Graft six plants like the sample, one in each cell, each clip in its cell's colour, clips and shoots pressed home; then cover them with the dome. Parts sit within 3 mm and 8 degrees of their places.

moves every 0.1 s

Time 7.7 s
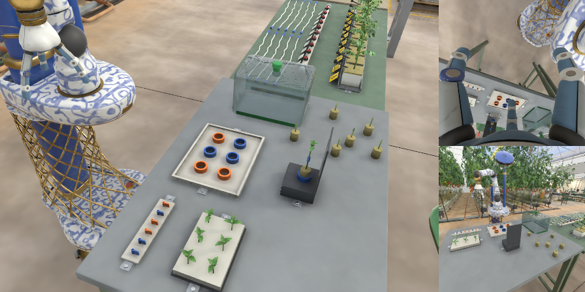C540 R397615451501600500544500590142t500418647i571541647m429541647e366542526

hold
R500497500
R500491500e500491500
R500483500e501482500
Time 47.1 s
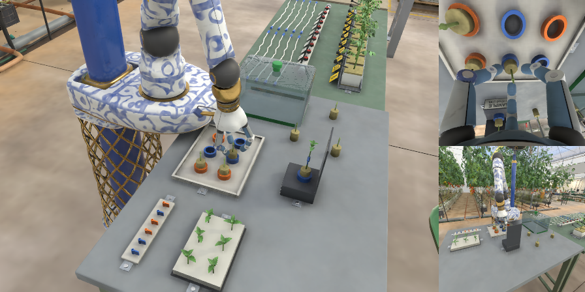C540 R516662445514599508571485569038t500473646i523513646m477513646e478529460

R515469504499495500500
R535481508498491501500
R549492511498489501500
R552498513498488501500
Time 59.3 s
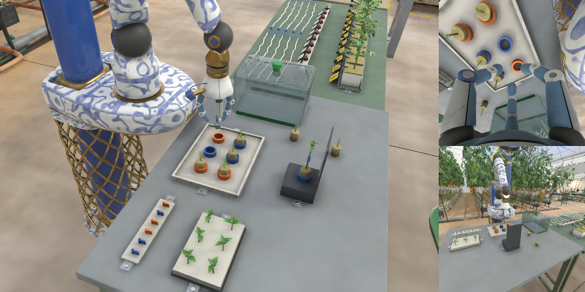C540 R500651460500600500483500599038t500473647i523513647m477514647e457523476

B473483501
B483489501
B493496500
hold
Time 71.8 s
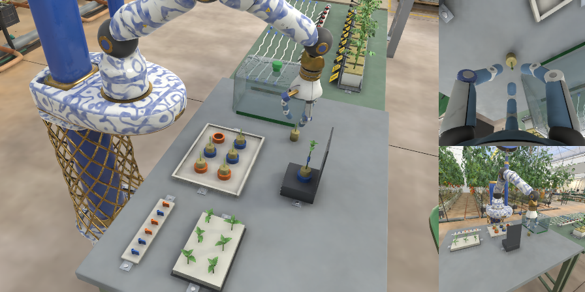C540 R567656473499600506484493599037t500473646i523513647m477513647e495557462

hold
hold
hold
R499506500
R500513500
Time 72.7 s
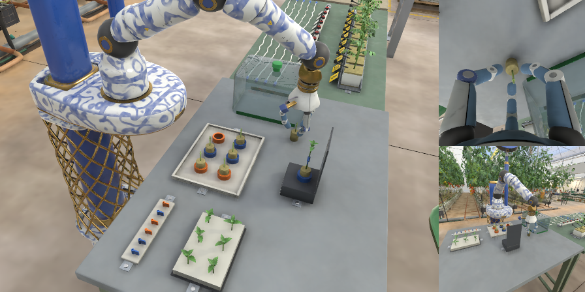C540 R567665474499600507484493598037t500473646i523513647m477513647e498562461

R499510500
R499508500
R500505500
hold
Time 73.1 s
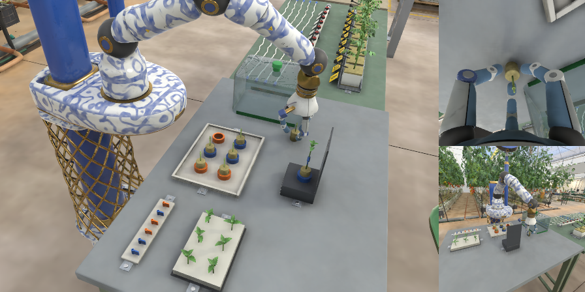C540 R567670474499600507484493598037t500473646i523513647m477513647e499564461

hold
Rt500502500i497499500m503499500
Rt500505500i495498500m505497500
hold
Rt500505500i495497500m505497500
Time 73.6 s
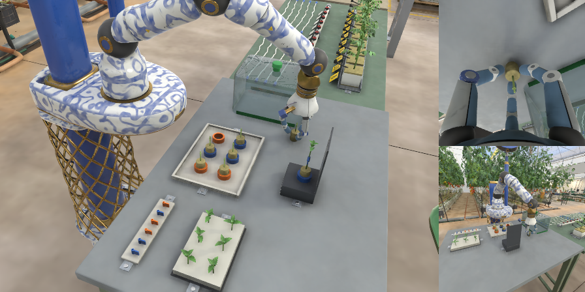C540 R567670474500600507484493598029t500477646i520512647m481511647e499564461

Rt500505500i495497500m505497500
Rt500505500i495497500m505497500
Rt500501500i498499499m502499499
Rt500503498i495497497m505497497
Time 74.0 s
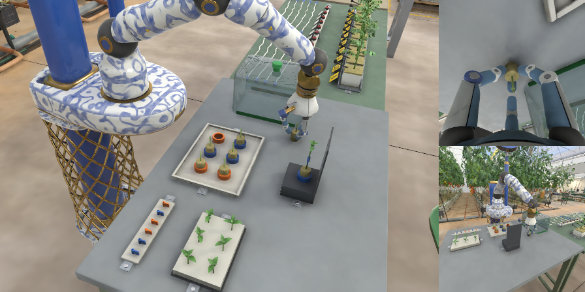C540 R567670474500600507484493598024t500480647i517510648m483510648e499564461

R500499500
R499494500
R499486500m504498498
R495477499
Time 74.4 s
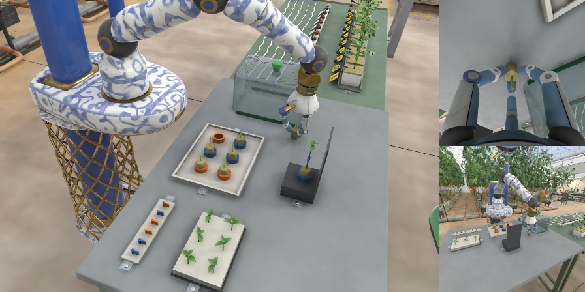C540 R567667474500600507484493598022t500480646i517510647m484509646e498562461

R489471498
R475472497
R461478496
R452487496
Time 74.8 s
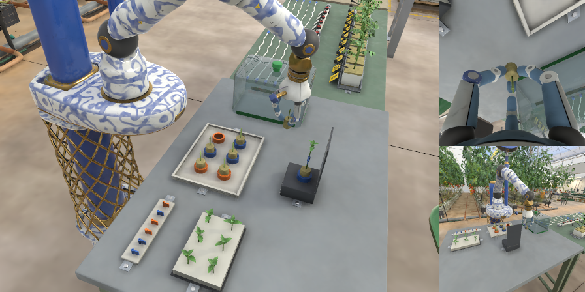C540 R556656473500600507484493598022t500480646i516510646m484509646e488550461

R449495496
R448499495
R448500495
R448500495
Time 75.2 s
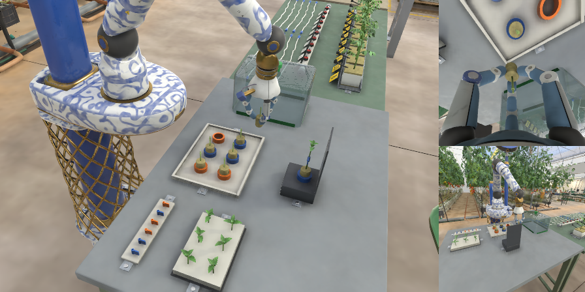C540 R534655471500600507483493598022t500480646i516509646m484509646e473538461

R448500495
R449502495
R453505496
R465512497
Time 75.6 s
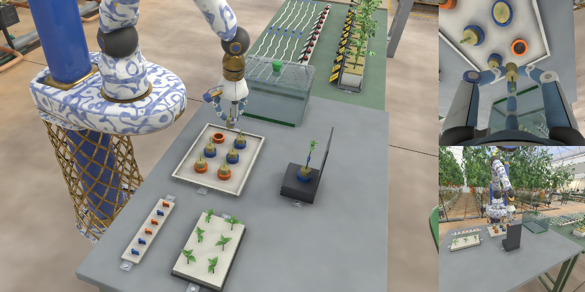C540 R511656469500600507483493598022t500480646i516509646m484509646e460530464

R477518498
R489517499
R496512499
R499507500
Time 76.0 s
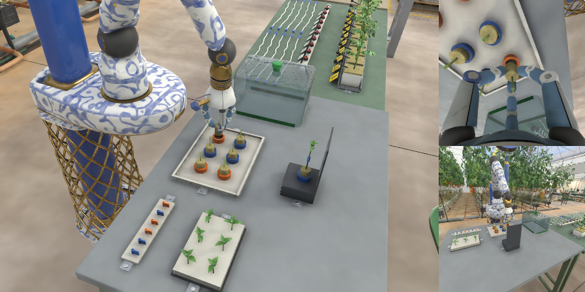C540 R505663468500600507484493598022t500480646i516509646m484509646e462532462

hold
hold
hold
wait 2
R501499499
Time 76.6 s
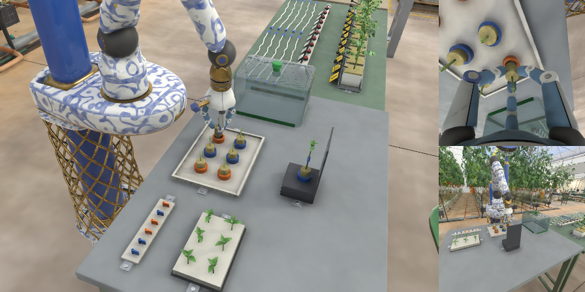C540 R505663468499600507483493598022t500480646i516509646m484509646e463532462

Ri497497499m503498499
hold
hold
R500500501
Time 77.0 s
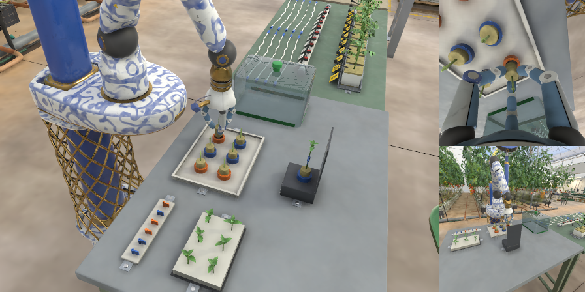C540 R505663468499600507484493598022t500480646i517509647m484509646e463532462

R500501502
R499503501
R499504500
R500505500
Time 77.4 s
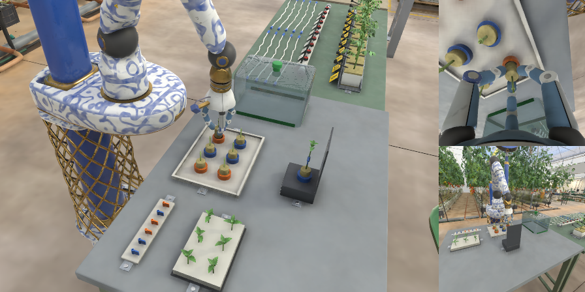C540 R505665469499600507484493598022t500480646i517509647m484509646e464532462

R500506500
R500508500
R500508500
R500506500
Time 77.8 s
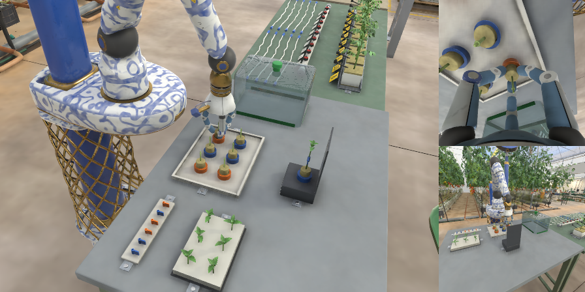C540 R505668469499600507483493598022t500480646i517509647m484509646e467534460

R500504500
hold
hold
hold
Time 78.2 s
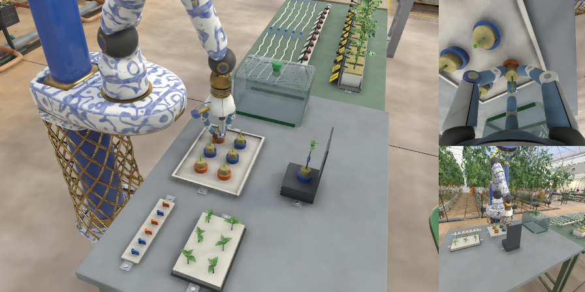C540 R505669469499600507484493598022t500480646i517509647m484509646e468535460

Rt500502499i498499499m501499499
Rt500501500i499500500m501500500
Rt500499500i501501500m499501500
Rt500498500i502501500m499501500
Rt500497500i502501500m498501500
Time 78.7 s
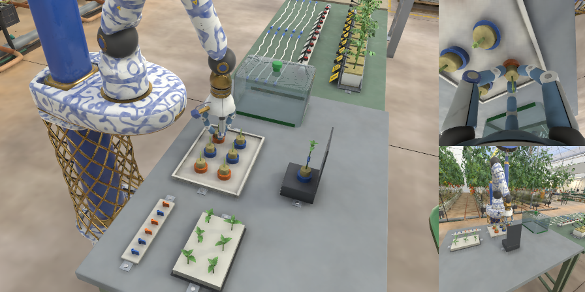C540 R505669469499600507484493598025t500479646i518510647m483510647e468535460

Rt500497500i503501500m497501500
Rt500495500i505503500m494503500
Rm495503500
hold
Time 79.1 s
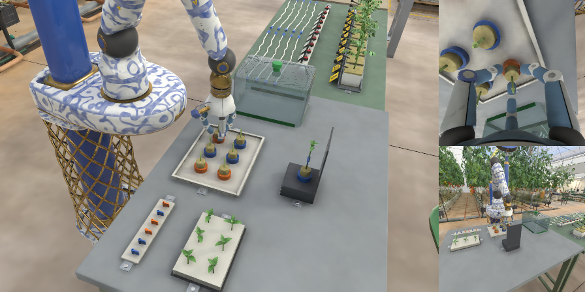C540 R505669469499600507484493598035t500474646i522512647m478512647e468535460

hold
R500496500
R500488500
R499478499500502500500t500505500i494497500m505497500
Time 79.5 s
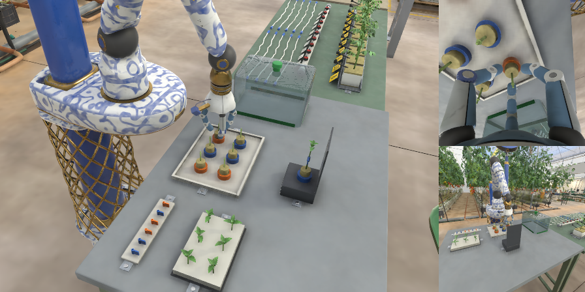C540 R505665469500600507484493598037t500473646i523513647m477513647e465533461

R498468497500505500500t500511500i489494500m510494500
R493470486500512501500t500511500m510494500
R486481470500523502500t500502499i496498498m504498498
R481492458499530502500t500503499i494497498m506497498
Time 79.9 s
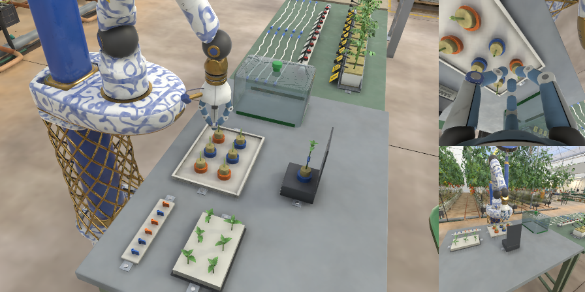C540 R501655459500600506510494599017t500483646i514508646m486508646e454528465

R479498455499533502500t500501500i499500500m501500500
R478499455499533502500t500504500i496498499m504498499
R478500455498532502500i497498499
R478500455498533502500t500500501i500500501m500500501
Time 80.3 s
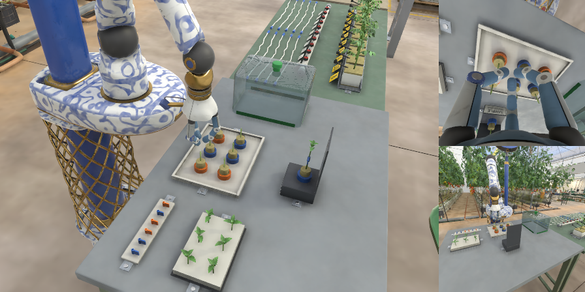C540 R492654442500600505551495586011t500486646i511506645m489506645e449527463

R479500455498533502500t500501500i499499500m501500500
R479500455498533502500t500502499i498499499m502499499
R479501455498532502500t500501500i501501500m499500500
R478501456498532502500i502501501m499501501
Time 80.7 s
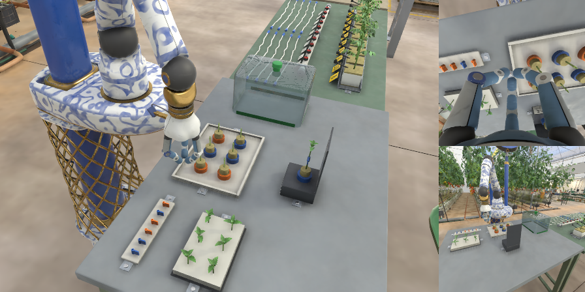C540 R481655420500600503590498544009t500487646i510506645m489506645e447529457

R478500456498532501500
R479501456498532501500
R479503456498533501500
R481509460498531501500
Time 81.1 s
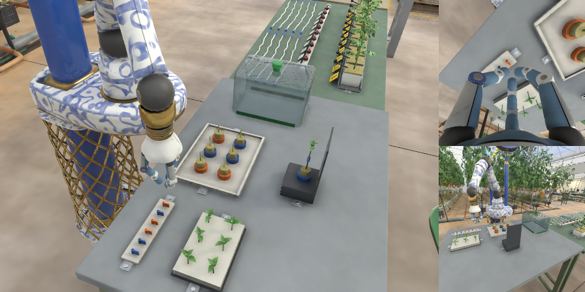C540 R472656400500600502600500495012t500486646i512507647m488507646e447533449

R485517468498528501500
R490521480499522501500
R496518491499515500500
R499511498499508500500
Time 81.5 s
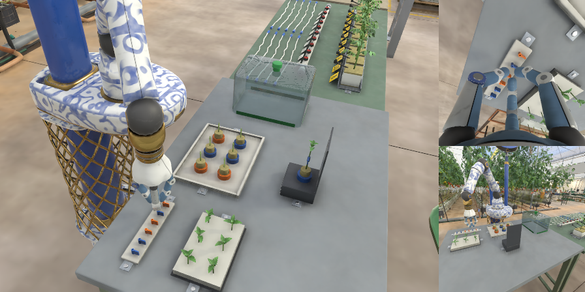C540 R468664392500600501594500466012t500486646i512507647m488507646e449539441

R500505500499503500500
hold
hold
hold
R500506501
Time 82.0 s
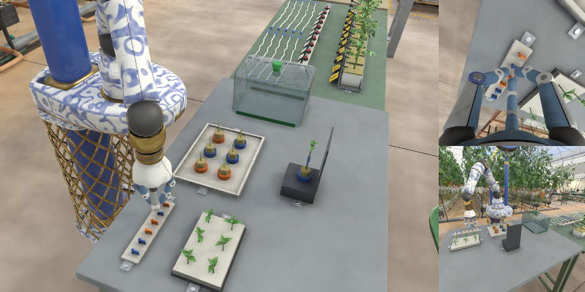C540 R468664392500600500594500465012t500486646i512507647m488507646e450539441

R500513501500499500500
R501515500
R501515500
R500512501
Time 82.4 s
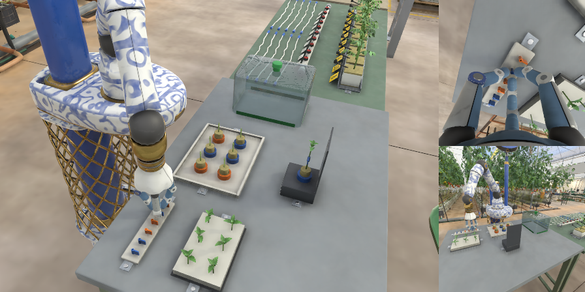C540 R468671393500600500594500466012t500486646i512507647m488507646e451543437

R499508501t500502500i498499500m502498500
Rt500505500i496498500m504497500
hold
Rt500505500i495497500m504497500
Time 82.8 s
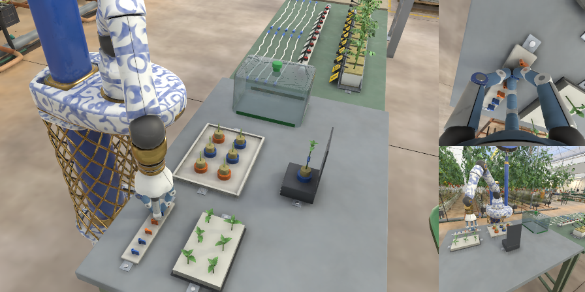C540 R468673393500600500594500466006t500490647i509506647m490506647e451544436

Rt500501500i499499500m501500500
Rt500503498i495497497m505497497
R501499500t500504497i493496495m507496495
R501494501500501500500
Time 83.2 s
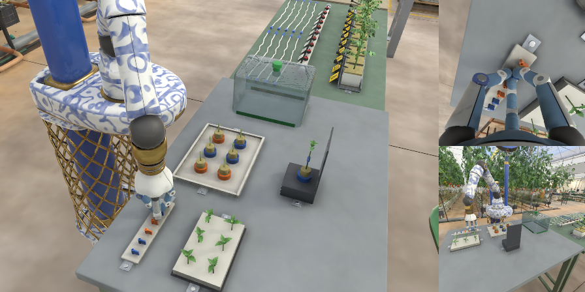C540 R468673393500600500594500466003t500491646i508505647m491505647e451544436

R503488504500504500500i494497497
R510485513500511500500m506497497
R518484523500517500500
R525485533500521500500
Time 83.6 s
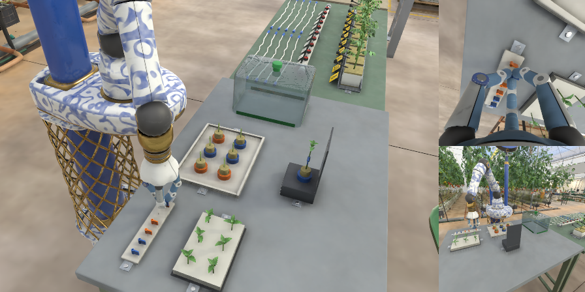C540 R473667398500600500588500452003t500491646i508504647m491505646e454539443

R529486538500524500500
R531487541500526501500
R531488542500527501500
R531488542500527500500
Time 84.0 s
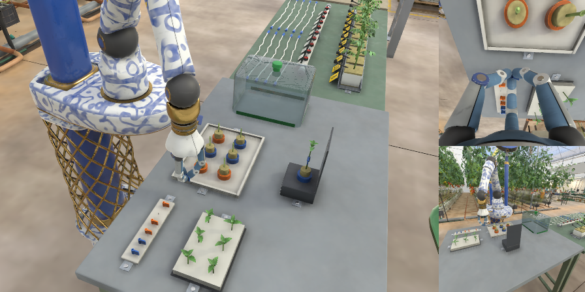C540 R484661414500600500567500425003t500491646i508504647m491505646e461533458

R531488541500526499500
R532488541501526500500
R532488541501527500500
R532488541500527500500
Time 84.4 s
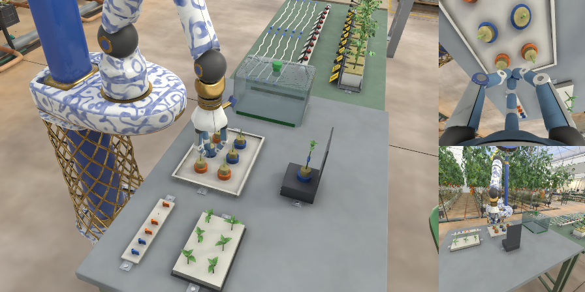C540 R500656434500600500527500404003t500491646i508504647m491505646e466530471

R531488541500526500500
R532487541500526499500
R531488540500526499500
R527491536500524500500
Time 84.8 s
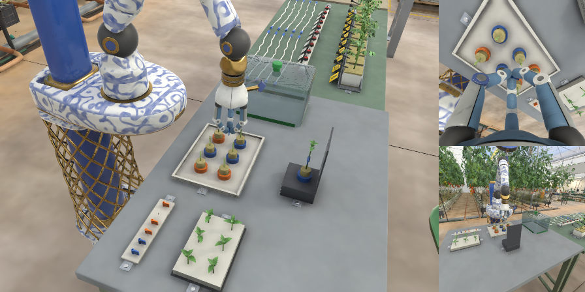C540 R514650453500600499487499401003t500491646i508504647m491505646e468529483

R523495531500520500500
R516501520501514499500
R508506510501508499500
R503506504
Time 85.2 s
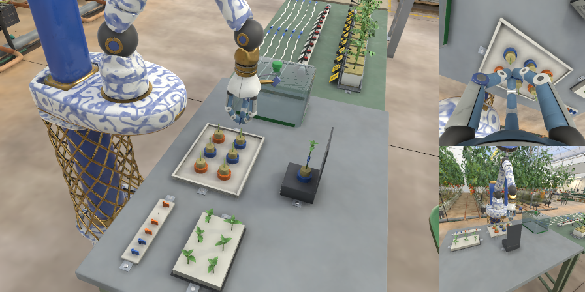C540 R522650462500600500466500406003t500491646i508504647m491505646e471530488

R501504501
R500502500
R500501500
hold
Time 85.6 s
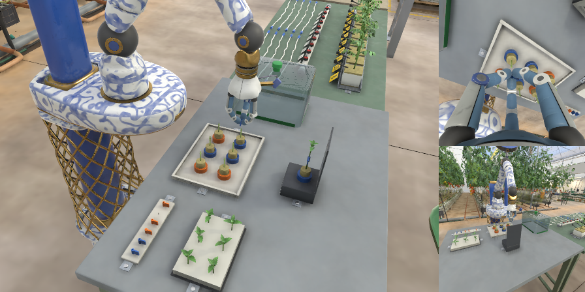C540 R522651463500600500465500406003t500491646i508504647m491505646e472531488

hold
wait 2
R501505500
R502509501
R502508501
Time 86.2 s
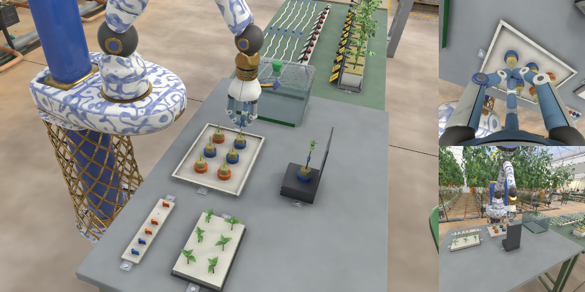C540 R523654463500600500465500406003t500491646i508504647m491505646e474531488

R500505500
R499503500
R499503500
hold
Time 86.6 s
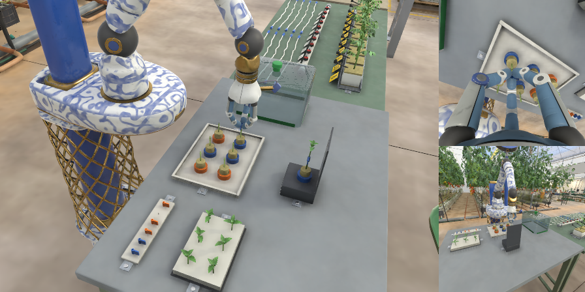C540 R522655463500600500465500406003t500491646i508504647m491505646e475532487

R499502500
Ri493498496
R499501500
R500501500
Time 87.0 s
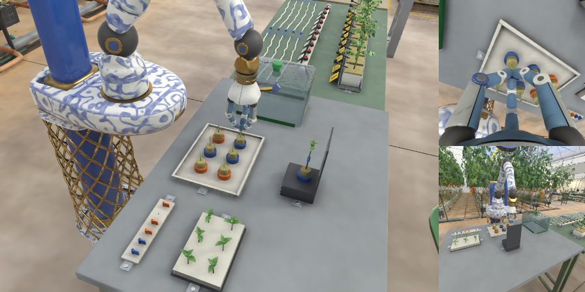C540 R522656463500600500465500406003t500491646i508505646m491505646e475532487

R500502500
hold
hold
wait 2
R500501500
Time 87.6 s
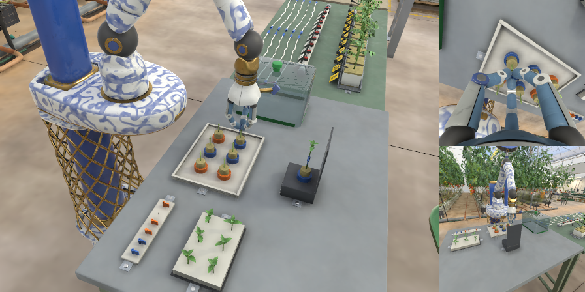C540 R522657463500600500465500406003t500491646i508505646m491505646e475533487

R500503500
R500504500
R500504500i495497497m507498497
hold
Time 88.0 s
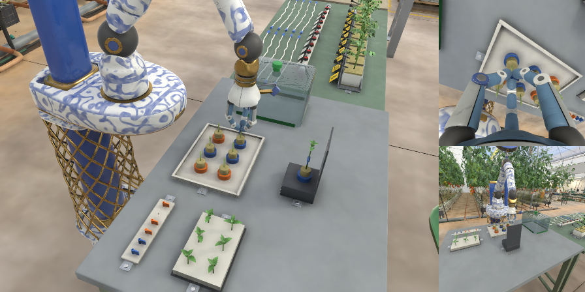C540 R522658463500600500465500406003t500491646i508505646m491505646e476533487

hold
R500499499
R500497499
R500496500
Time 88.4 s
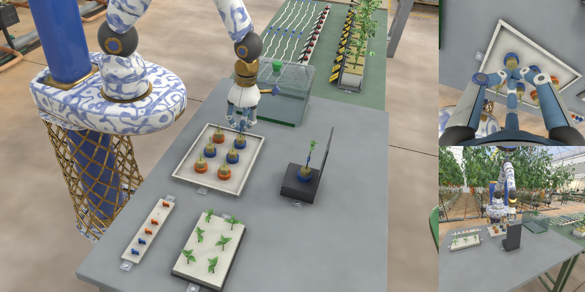C540 R522658463500600500465500406003t500491646i508505646m491505646e476533487

R500495500
hold
Rt500502499i496498498m505497497
hold
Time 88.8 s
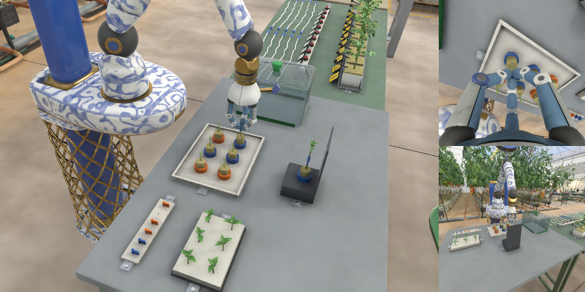C540 R522656463500600500465500406003t500491646i508505646m491505646e475533487

hold
hold
R500501500
R500503500
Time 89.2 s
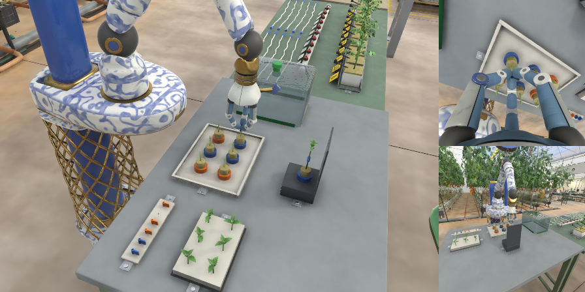C540 R522657463500600500465500406003t500491646i509505646m491505646e475533487

R500503500
R500502500t500502499i497499498m504498498
Rt500501500i499500500m501499500
Rt500499500i501500500m499500500
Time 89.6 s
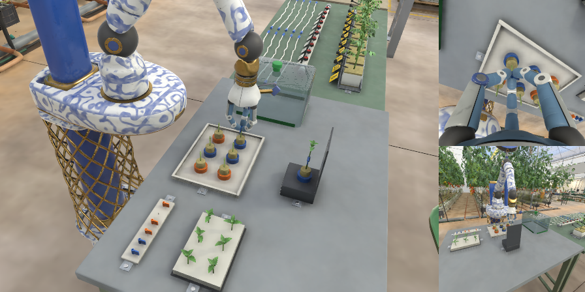C540 R522658463500600500465500406004t500490646i509505646m491505647e476533487

Ri501501500m499501500
Rt500498500i502501500m498501500
Rt500497500i502501500m498501500
Ri502501500m498501500
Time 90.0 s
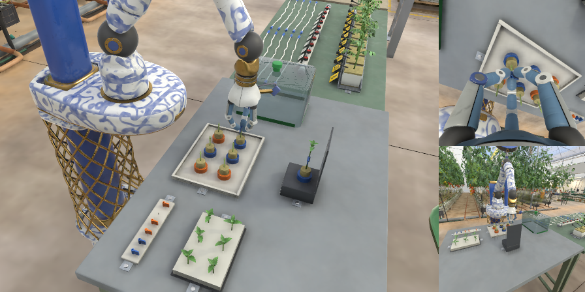C540 R522658463500600500465500406008t500488646i511506646m489506647e476533487

Rt500497500i502501500m498501500
hold
Ri501501500m499501500
R500499500
R500493500
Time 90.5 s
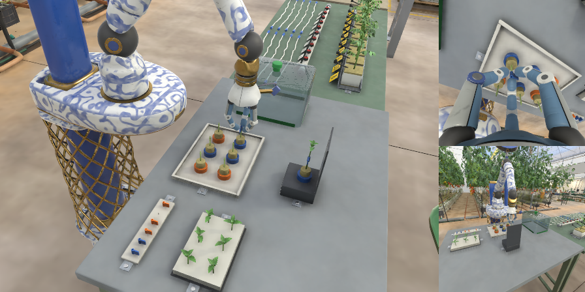C540 R522657463500600500465500406013t500485646i513507646m487507647e476533487

R498487499500499500500
R492485491500492500500t500503499i496498498m505497498
R484487480500485500500t500501500i499500500m501500500
R477495470500479500500t500502499i497498498m504498498
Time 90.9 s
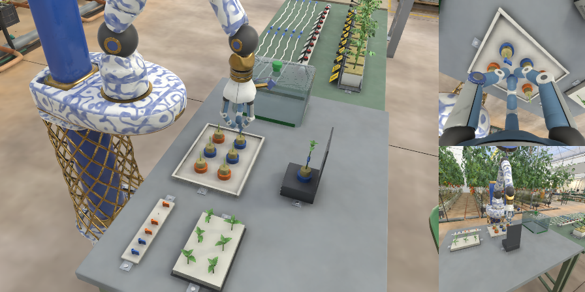C540 R517652457501600500481500402009t500487646i511507646m490506646e470530485

R472502464500475501500t500499501i501501501m498501501
R469506462500473501500
R469507462500473500500
R468507461500473500500
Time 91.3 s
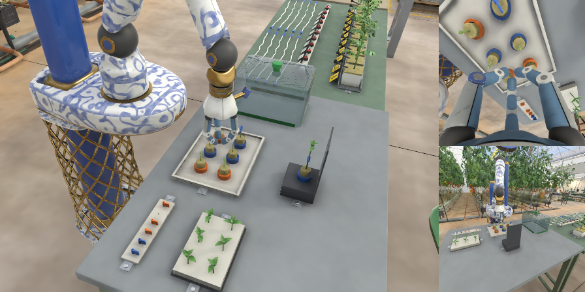C540 R504654440501600500521500402011t500486647i512507646m488507647e466529476

R469507461500473501500
R469507462500473501500
R469507462500473500500
R469507461500473500500
